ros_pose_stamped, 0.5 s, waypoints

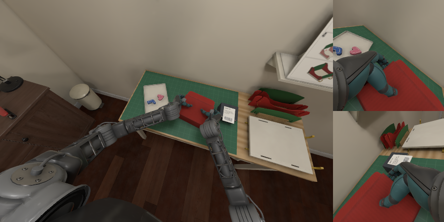R 625 -64 123, 61 54 -59, 48 -83 -27, 72, tips 15 4 125, 24 91 126, 6 90 126, -10 40 66. L 628 84 123, 56 -60 -58, -56 -78 26, 72, tips 15 -4 124, 24 -91 125, 6 -90 125, -10 -40 66. Base. Camera 216 29 770, 39 20 -90, 46 -89 0
right_pose: {position: {x: 0.6254, y: -0.0645, z: 0.1233}, orientation: {x: -0.874, y: -0.170, z: -0.391, w: 0.232}}
right_gripper: {position: 0.0719}
right_thumb: {thumb_x: 0.0148, thumb_y: 0.0037, thumb_z: 0.1246}
right_index: {index_x: 0.0236, index_y: 0.0907, index_z: 0.1257}
right_middle: {middle_x: 0.0062, middle_y: 0.0905, middle_z: 0.1257}
right_ring: {ring_x: -0.0103, ring_y: 0.0398, ring_z: 0.0662}
left_pose: {position: {x: 0.6284, y: 0.0838, z: 0.1232}, orientation: {x: 0.862, y: -0.216, z: 0.385, w: 0.249}}
left_gripper: {position: 0.0720}
left_thumb: {thumb_x: 0.0147, thumb_y: -0.0037, thumb_z: 0.1244}
left_index: {index_x: 0.0237, index_y: -0.0913, index_z: 0.1248}
left_middle: {middle_x: 0.0063, middle_y: -0.0902, middle_z: 0.1253}
left_ring: {ring_x: -0.0104, ring_y: -0.0403, ring_z: 0.0662}
base: {forward: 0.0000, left: 0.0000, turn_left: 0.000}

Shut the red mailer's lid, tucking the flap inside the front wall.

right_pose: {position: {x: 0.6263, y: -0.0662, z: 0.1213}, orientation: {x: -0.879, y: -0.166, z: -0.391, w: 0.217}}
right_gripper: {position: 0.0755}
right_thumb: {thumb_x: 0.0141, thumb_y: 0.0014, thumb_z: 0.1246}
right_index: {index_x: 0.0235, index_y: 0.0916, index_z: 0.1257}
right_middle: {middle_x: 0.0062, middle_y: 0.0925, middle_z: 0.1257}
right_ring: {ring_x: -0.0103, ring_y: 0.0407, ring_z: 0.0662}
left_pose: {position: {x: 0.6274, y: 0.0900, z: 0.1252}, orientation: {x: 0.866, y: -0.210, z: 0.386, w: 0.239}}
left_gripper: {position: 0.0748}
left_thumb: {thumb_x: 0.0147, thumb_y: -0.0017, thumb_z: 0.1244}
left_index: {index_x: 0.0238, index_y: -0.0914, index_z: 0.1256}
left_middle: {middle_x: 0.0063, middle_y: -0.0924, middle_z: 0.1254}
left_ring: {ring_x: -0.0099, ring_y: -0.0403, ring_z: 0.0662}
base: {forward: 0.0000, left: -0.0004, turn_left: 0.000}
